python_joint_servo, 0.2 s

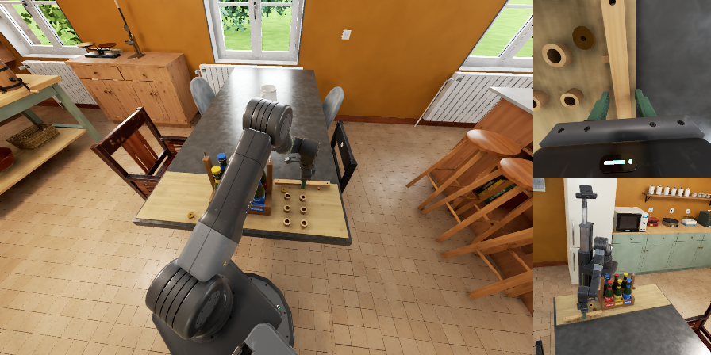R joints 77 66 59 0 55 -114, 138 -638 36, 1 0 -100, 60 -80 0, 46. Torso joints 466. Base. Head -49 48. Camera -118 -63 745, 44 -50 -74, -75 -66 0
arm.servo_j([1.349, 1.146, 1.037, 0.006, 0.955, -1.995])
arm.gripper.move(0.046)
torso.move(0.466)
base.move(0.000, 0.000, 0.000)
head.move(-0.853, 0.838)

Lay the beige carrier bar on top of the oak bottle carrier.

arm.gripper.move(0.013)
head.move(-0.850, 0.837)
